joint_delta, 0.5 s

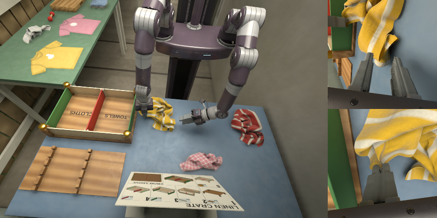R joints 10 39 54 74 0 14 -18, 410 -250 876, -1 0 -100, -15 99 0, 3. L joints -5 62 49 56 85 55 -74, 429 -24 871, 0 -82 -58, 0 58 -82, 31. Torso joints 850. Base. Camera 877 -158 1644, -56 2 -83, -6 100 6

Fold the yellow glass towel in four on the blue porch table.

R495466505523557499484503 L505487506509497497495519 B500500500
